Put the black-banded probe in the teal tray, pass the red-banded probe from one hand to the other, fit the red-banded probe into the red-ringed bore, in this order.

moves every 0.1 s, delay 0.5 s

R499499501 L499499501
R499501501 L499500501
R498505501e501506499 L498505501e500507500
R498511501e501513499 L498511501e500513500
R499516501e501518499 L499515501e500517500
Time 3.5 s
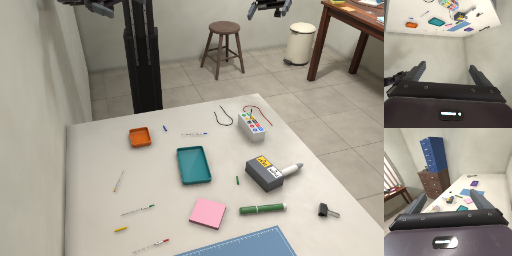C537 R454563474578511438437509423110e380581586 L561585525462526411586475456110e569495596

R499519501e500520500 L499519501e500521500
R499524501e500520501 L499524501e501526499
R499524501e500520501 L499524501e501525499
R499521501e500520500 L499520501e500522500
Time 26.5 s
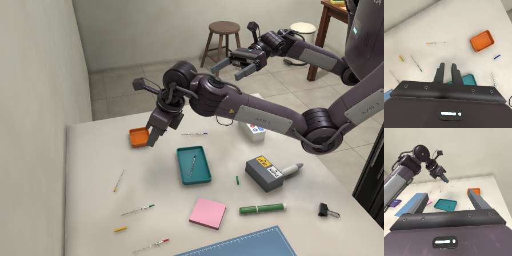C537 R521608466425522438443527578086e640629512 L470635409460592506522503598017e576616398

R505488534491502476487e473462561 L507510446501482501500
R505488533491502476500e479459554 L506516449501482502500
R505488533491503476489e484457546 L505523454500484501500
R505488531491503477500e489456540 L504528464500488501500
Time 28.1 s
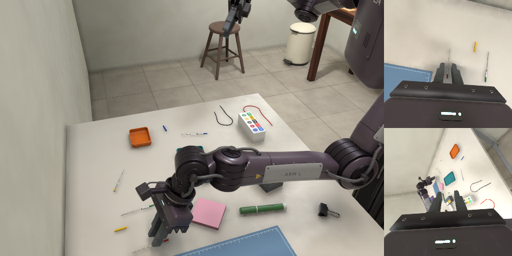C537 R525594507460559430511579560030e613592568 L475659354460590482459500591017e586620378

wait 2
L501500500
L500502500
L500504500500500500497
L500504499
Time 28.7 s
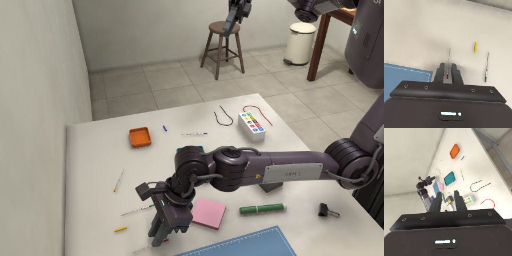C537 R525594507460559430511579560030e614592568 L475659354460590482459500591017e586620378

L499505499501501500500
L499505500
L500504500500500500500
L501504500
L501505500500500500497
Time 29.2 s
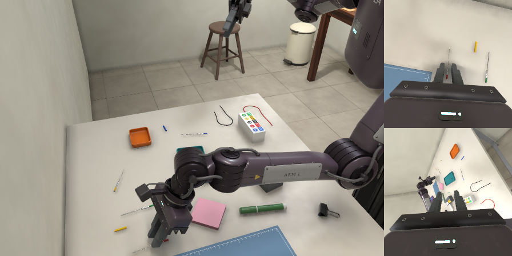C537 R525594507460559430511579560030e614592568 L475660355460590482459500591017e586620378

L501505500
L501499500
hold
hold
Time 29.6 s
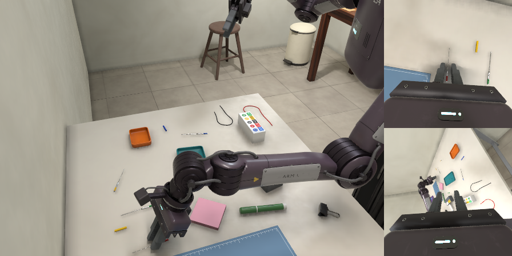C537 R525594507460559430511579560030e614592568 L474663355460590483460500592014e586620378

hold
hold
hold
L501499499500500500488
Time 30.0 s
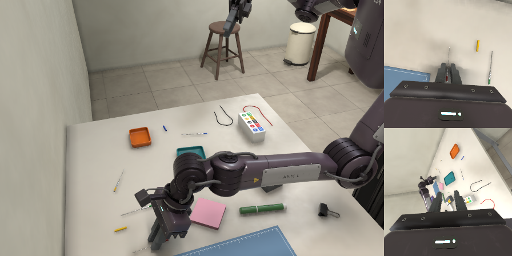C537 R525594507460559430511579560030e614592568 L474663355460590483460500592012e586620378

hold
hold
L500499500
hold
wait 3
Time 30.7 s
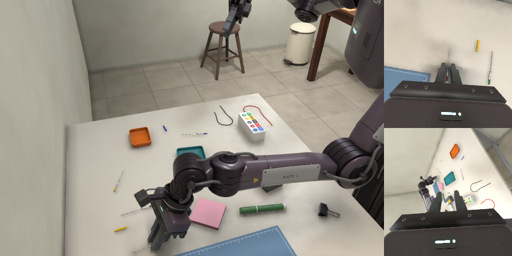C537 R525594507460559430511579560030e614592568 L474663355460590483460500592004e586620378

hold
L501500499
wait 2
L501499499
L501494499
L501488499
L502481500
L502477500
L501479500
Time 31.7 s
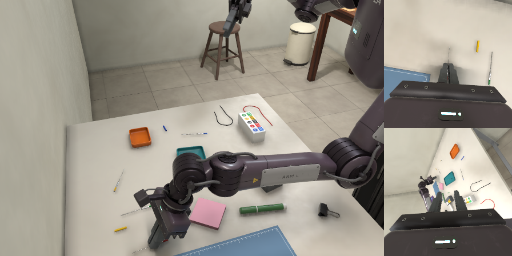C537 R525594507460559430511579560030e614592568 L474663354460590483460500592003e586620378

L500485500
L501493500
hold
hold
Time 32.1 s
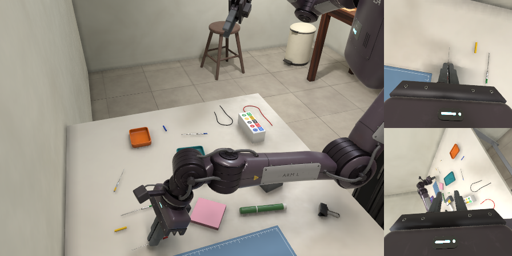C537 R525594507460559430511579560030e614592568 L474657354460590483460500592003e585620378

hold
R502500499500500499500 L504496506501499500500
R502500499499500497500e498493503 L508493514503497500500
R503500498498501494500e498490505 L514488525505495500500
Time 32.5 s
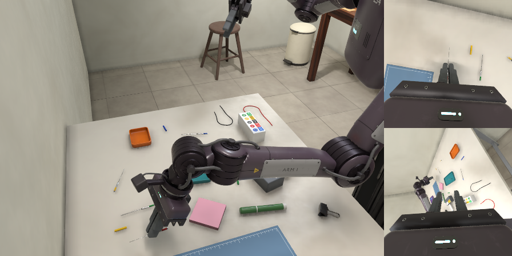C537 R525594507460559430511579560030e614592568 L474652354460590483460500592003e584619378

R504501498497501492497e495490504 L519484534506493500500
R504502497497501490500e493489504 L523482539507492500500
R505503496496501488500e492488504 L524483541509490499500
R505503495496502486500e491488503 L524485543511488499500
R505502495496502486500e490488502 L524486545512487499500
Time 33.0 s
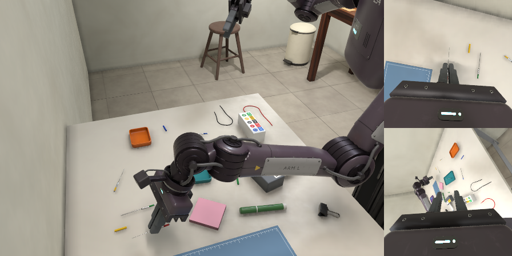C537 R525594506462559429514579559030e614589570 L476650359461591484457497590003e587621381

R505502495495502486500e490492500 L525487546513487499500
R505503495495501486497e490492500 L525487545513486500500
R505503495496501486500e491489501 L525487545513486500500
R505502495496502486500e491491500 L525487545513486499500
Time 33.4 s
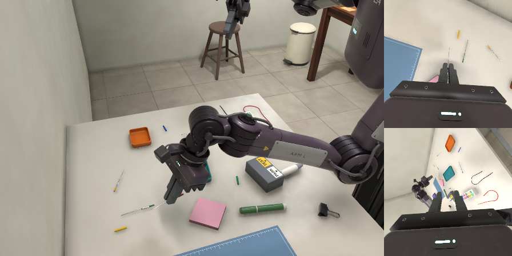C537 R527596505471561427529579554027e611584572 L486643376462592490445487582003e592625386

R506502494495502486500e492492500 L525487545513486499500
R506502494495501486497e490492499 L525487545513486500500
R505501494496501486500e489493498 L524486544513486500500
R505501494496501486500e489493498 L524486544513487499500
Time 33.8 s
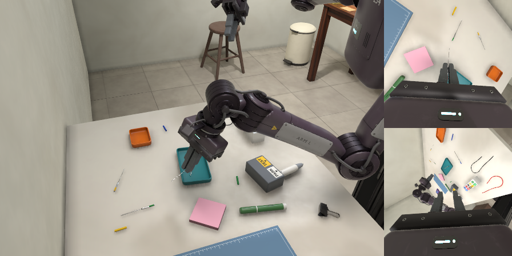C537 R529597503482561423547574548024e608580572 L496637397463593500429472565003e598627391

R505502494496502486500e492493499 L524487544514487499500
R505502494496502486500e491494498 L524487545514486500500
R505502494495501486500e490496497 L524486544513486500500
R505502493495501486497e491496497 L524485544513486500500
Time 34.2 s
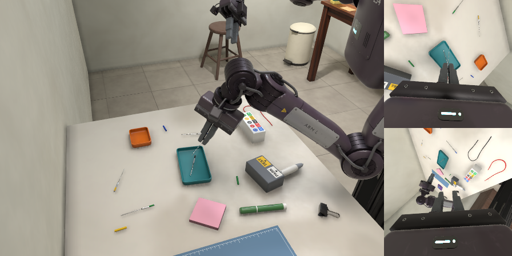C537 R531598501495558419566563541021e604576572 L508630420462592511416461539003e602628392

R506504491496502486500e493497498 L523486544513486500500
R507506489496502487500e495500498 L523486544513487500500
R508507487496501489500e496501498 L524485544513487500500
R508508486497501491500e497501499 L524485544514486500500
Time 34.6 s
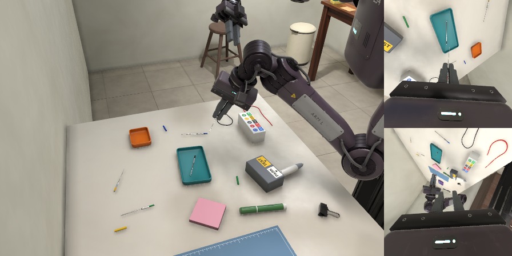C537 R532600499505552415579550535021e601573572 L519625440459589521411456512003e602628390

R507507487498501493500e498502499 L522486542513487500500
R506506489499501495500e498500500 L521487538512488499500
R503503491499500497500e497498499 L516489529509491499500
R502501494 L510492519506494500500
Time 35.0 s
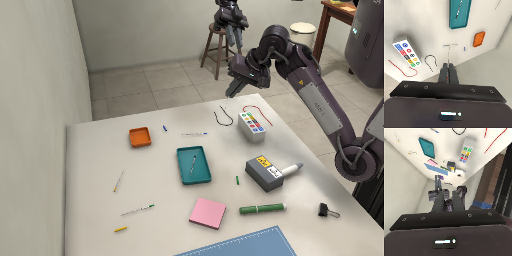C537 R535602495513545411589535531018e600573571 L529619460454584528411456484003e595625387

L505496508
hold
L502499499
hold
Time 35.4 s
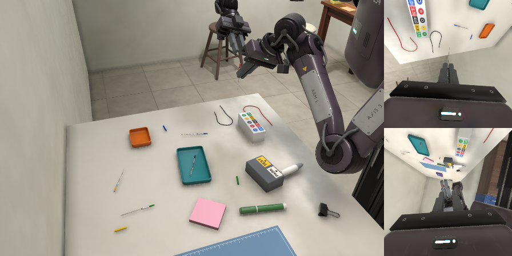C537 R537605491516542410591528529018e600573571 L536614476449579533416461463003e582620389

R501500498
R502501496
R503503493500500500495
R504504488
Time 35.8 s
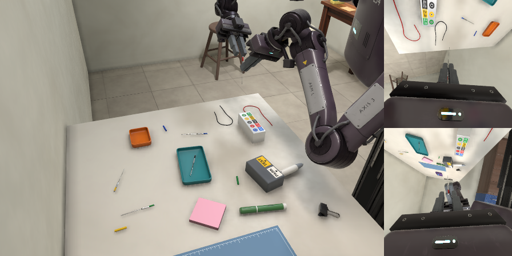C537 R537605490516541410591528529018e600573571 L538613479447578534417462458003e580619389

R504506485500501501494
R504506485
R503504488500500500500
R502502492
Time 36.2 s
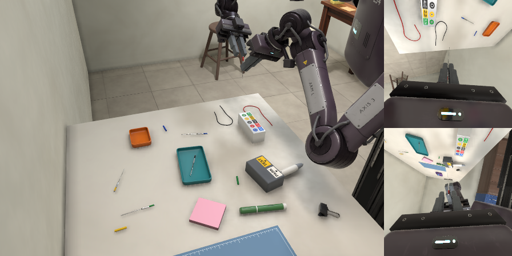C537 R537606489516541410591528529018e600573571 L538613480447578534417462458003e580619389

R501501495
R502500497
hold
L501499499
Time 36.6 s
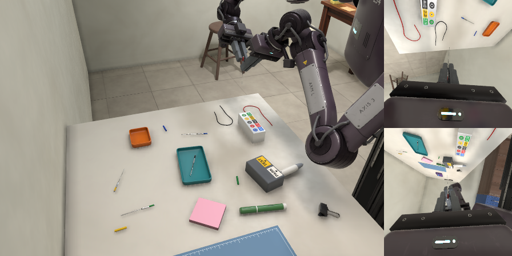C537 R539609483516541410592528529012e600576571 L538613479447578534417462458003e580619389

R501500499500500500488
hold
hold
hold
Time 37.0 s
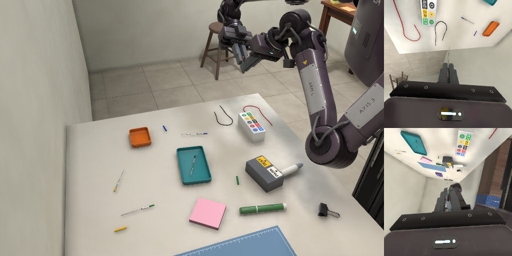C537 R539609482516541410591528529012e600576570 L538613479447578534417462458003e580619389

hold
hold
hold
hold
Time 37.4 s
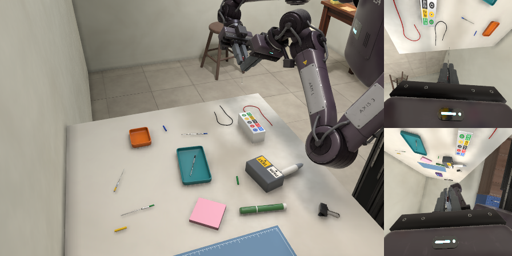C537 R539609482516541410591528529012e600576570 L538613480447578534417462458003e580619389

L501499499501500500511
hold
hold
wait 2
L501500499
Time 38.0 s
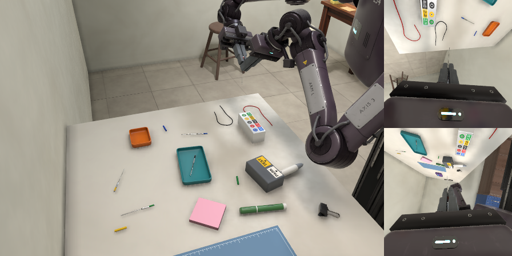C537 R539609482516541410591528529003e600576570 L538613480448578534417462458003e580619390

L503498498500500500505
L506494495499500500500
R501499498 L510493490497502501506
R501500497501500500500 L514497482493504502500
R503503493504501500500 L516506474488507503500
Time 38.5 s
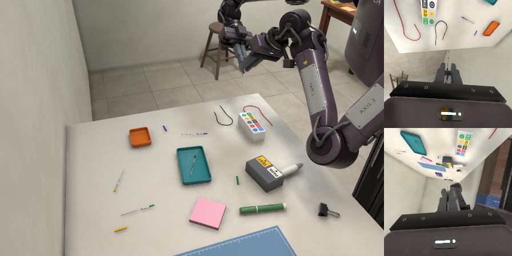C537 R539609482516541410592528529003e600576570 L538613480448578534417463458014e581619389

R505508488509501499500 L517516469483511505500
R507514481514501498500 L518522466480513506500
R509519474518502498500 L517524464479513505500
R510522471521502498500 L517525464479513505500
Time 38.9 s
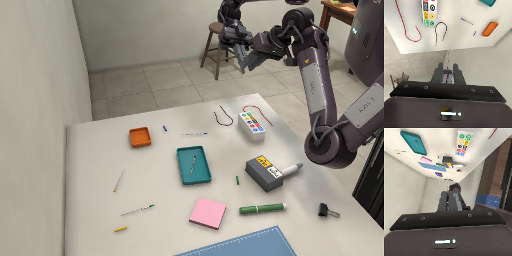C537 R539609482516541410592528529003e600576570 L541611477448579533417461461025e578617386

R510522471522502498500e469494482 L517525465479513505500
R511523472522502498500e465485480 L513526466481511505504
R510524474521502498500e464484476 L507528469485509504500
R509524478517502498500e468487475 L500532472490506502512
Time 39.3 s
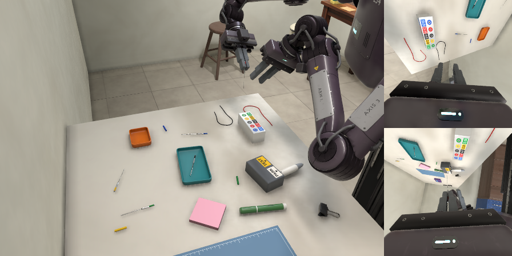C537 R541614475515555418592521531003e596577568 L548618463446582520416447488025e577613371

R506522484512501498500e475487479 L493534475
R504516491508501499500e485493486 L491530481499501500515
R503509497e493500492 L493522487
R502504500e498502497 L497512494
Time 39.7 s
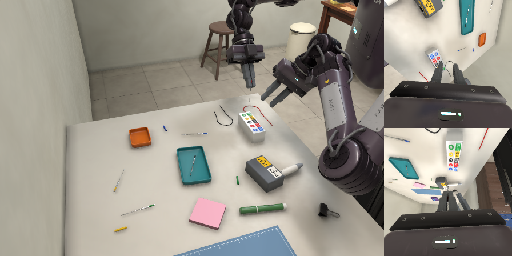C537 R546626462516580442594506533003e582573559 L554632446441581504422442522025e577604357

Re499500499 L500504498
hold
hold
hold
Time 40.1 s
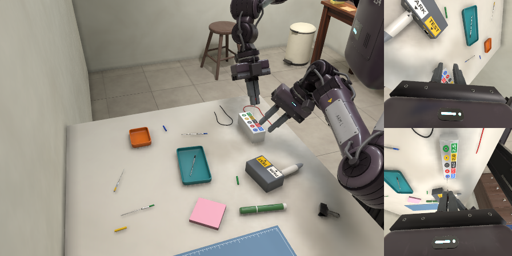C537 R547633457516587453595500532003e574570552 L551644438441580503423442527025e581599347

hold
hold
hold
hold
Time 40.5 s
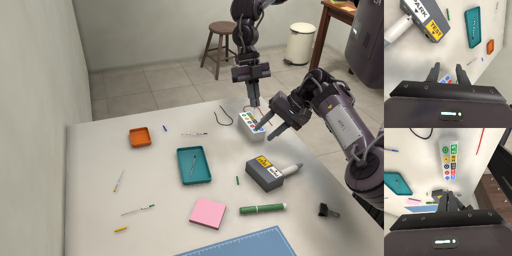C537 R547634457516587453595500532003e574570552 L550646437441581503423442527040e582599346

L502500501
hold
L501500501
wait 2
R502502500
R502504500
R501504500
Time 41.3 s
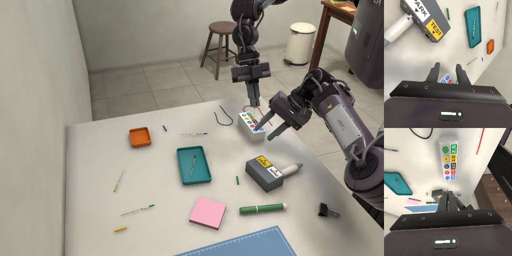C537 R547634457516587453595500532003e575570552 L550646437441581503423442527040e582599346

R501503500
R501502500
hold
hold
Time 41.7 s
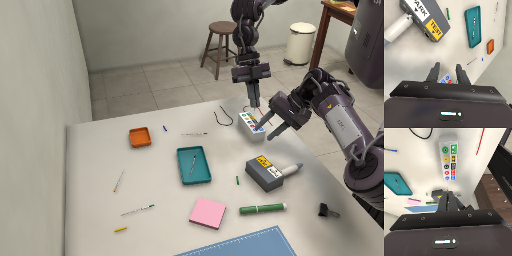C537 R547635457516587453595500532003e575571552 L550646437441581503423442527040e582599346

hold
R501500500
R501501501
R501502501
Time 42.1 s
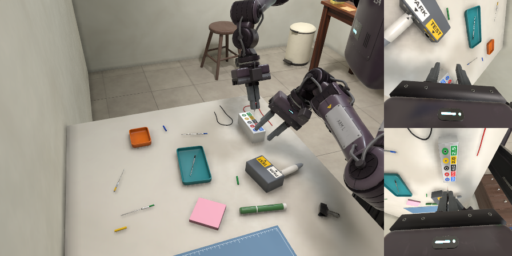C537 R547637457516587453595500532003e575571552 L550646437441581503423442527040e582599346

R501503501
R502504500
R502504500
R501505500
R501505500
R501504500
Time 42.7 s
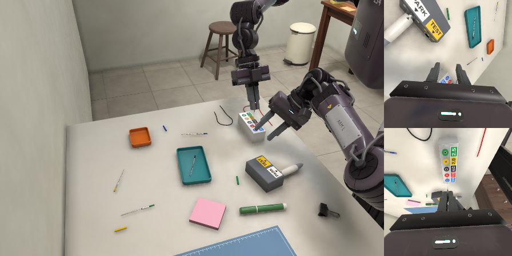C537 R547638457516587453595500532003e575571552 L550646437441581503423442527040e582599346

R501504500
R501505500
R501505500
R501504500
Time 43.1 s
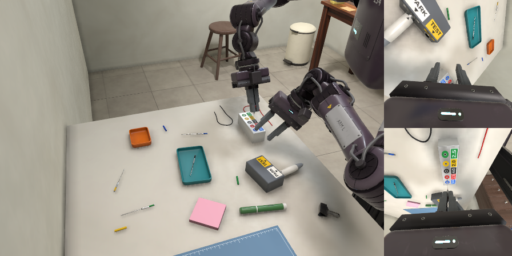C537 R547640457516587453595500532003e575573552 L550646437441581503423442527040e582599346

R501504500
R501505500
R501505500
R501504500
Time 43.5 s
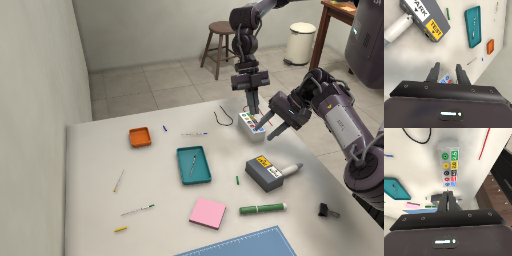C537 R547642457516587453595500532003e575573552 L550646437441581503423442527040e582599346

R501504500
R501505500
R501505500
R501504500
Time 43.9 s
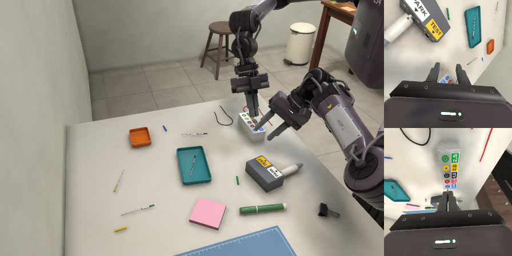C537 R547645457516587453595500532003e575574552 L550646437441581503423442527040e582599346

R501499500
hold
hold
hold
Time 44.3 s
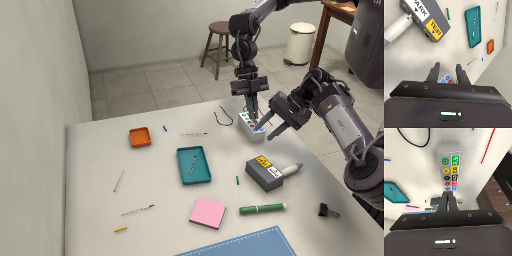C537 R547646457516587453595500532003e575575552 L550646437441581503423442527040e582599346

hold
hold
R501500500500500500511
hold
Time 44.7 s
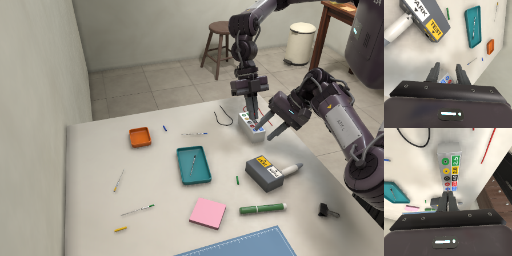C537 R547646457516587453595500532003e575575552 L550646437441581503423442527040e582599346

hold
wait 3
R501498500
R501496500 L501498497
R501492500500500501505 L499496493
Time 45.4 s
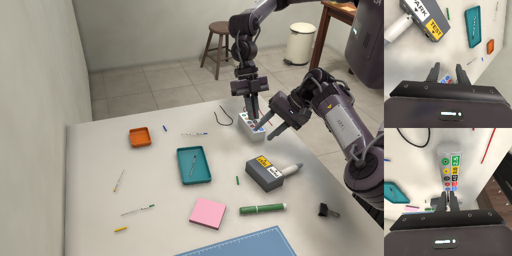C537 R547647457516587453595500532014e575575552 L550646437441581503423442527040e582599346

R501485500 L498494488
R501479501500500500512 L497492483
R500473505 L495488478
R499469508500500500513 L494487475
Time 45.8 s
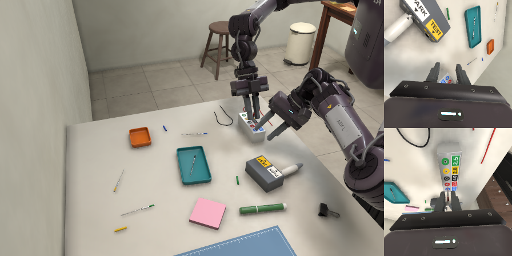C537 R547646457516587453595500532014e575575552 L550646437441581503423442527040e582599346

R497465512e500475507 L495488477
R496465514501500500504e500470507 L496490481
R497473512e500475505 L497493487
R499484508e503483504 L498496491
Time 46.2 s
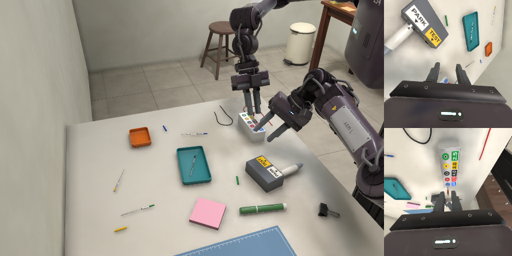C537 R547639458516587453595500532026e576572553 L548643431441581503423442527040e590598339

R499492504e500489501 L499497496
Le499501501
R501499500
hold
